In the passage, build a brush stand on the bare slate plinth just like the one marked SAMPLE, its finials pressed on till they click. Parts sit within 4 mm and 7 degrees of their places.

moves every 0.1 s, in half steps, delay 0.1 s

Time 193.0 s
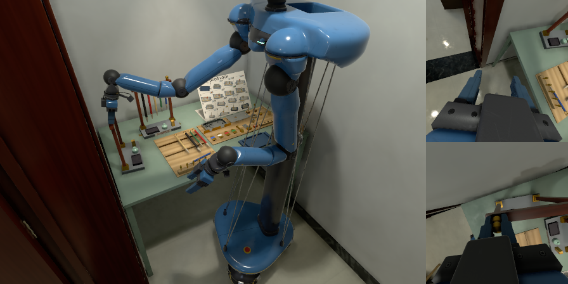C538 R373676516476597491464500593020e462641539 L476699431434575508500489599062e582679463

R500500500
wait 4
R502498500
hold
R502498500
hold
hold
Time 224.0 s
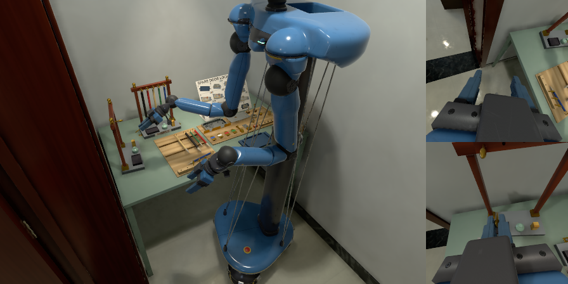C538 R397700542420547463455494589011e524681557 L476699431434575508500489599062e582679463

R478458522483502530500
R483460514481504530500
R482462504479504528500
R481460494479506528500
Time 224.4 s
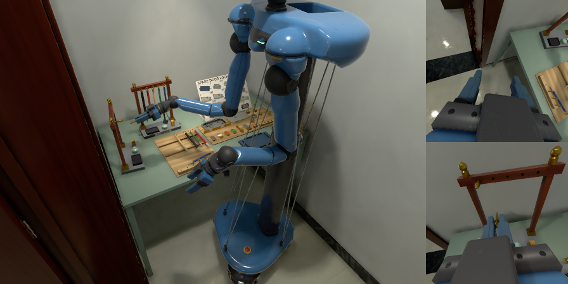C538 R393691545411522460459498591011e524681558 L476699431434575508500489599062e582679463

R470456483483508528500
R453454471487508526500
R444462470492506517500
R453482477
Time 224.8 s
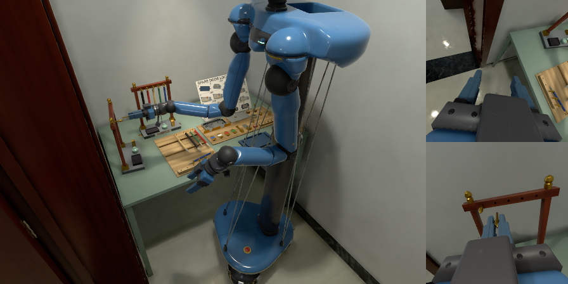C538 R383682540407501464464500593011e518680557 L476698431434575508500489599062e582679463

R470494485500500502500
R487498495
hold
hold
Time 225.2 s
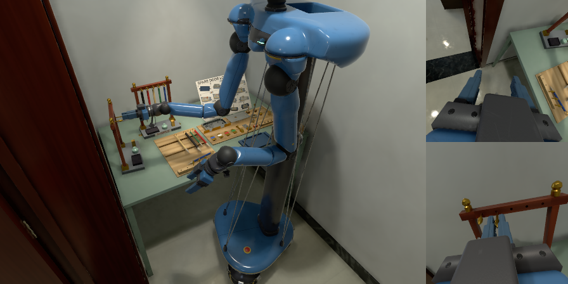C538 R379681538407500464464500593011e514679557 L476699431434575508500489599062e582679463

hold
R498498496498504504509
R493498495497508506500
R493500495498506504500
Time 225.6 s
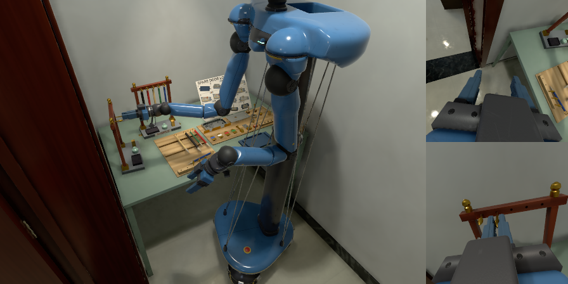C538 R379681538406498467467500594011e514679557 L476699431434575508500489599062e582679463

R492500497
R487498495
R485498494
R481500494500500498500
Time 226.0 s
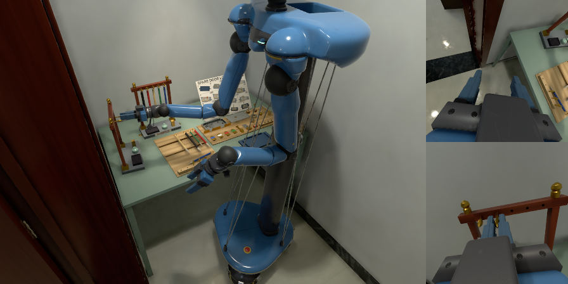C538 R377681537405497468468500595011e512679556 L476699431434575508500489599062e582679463

R479500492502500496500
R481498492502500496500
R485498494502500496500
R496498498
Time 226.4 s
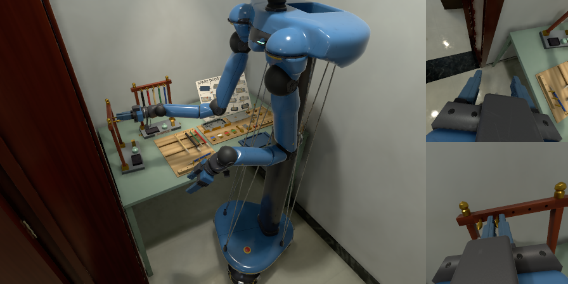C538 R372681535405500468468500595011e508678556 L476699431434575508500489599062e582679463

R506498503500500502500
R513500507498500504500
R513500507497500506500
R508500503
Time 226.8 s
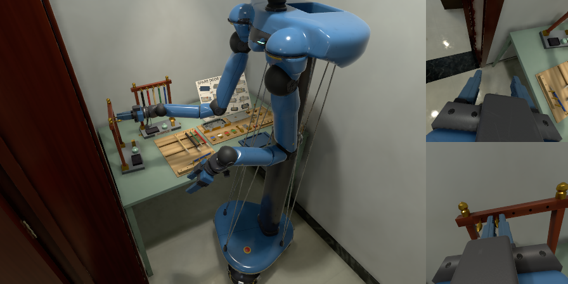C538 R374681536405498467467500595011e509678556 L476699431434575508500489599062e582679463

hold
hold
R500500500500500500517
hold
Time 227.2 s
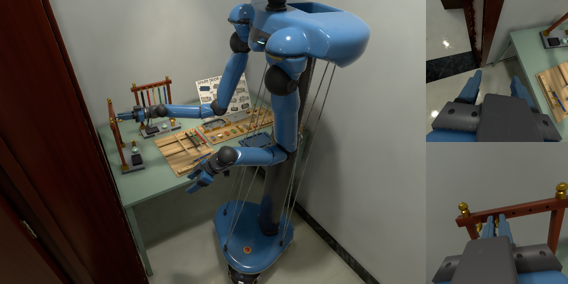C538 R374681536405497468468500595011e510678556 L476699431434575508500489599062e582679463

hold
hold
hold
hold
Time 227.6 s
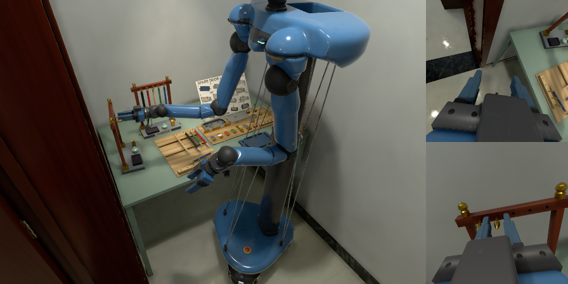C538 R374681536405497468468500595028e510678556 L476699431434575508500489599062e582679463

R502500500
R512500503
R525500507
R536498514
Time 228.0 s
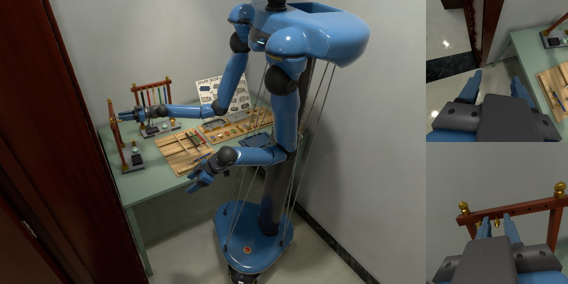C538 R377681537405497468468500595028e512679556 L476699431434575508500489599062e582679463

R548500517502500498500
R566516515507498491500
R579532509512496485500
R578548499516496476500
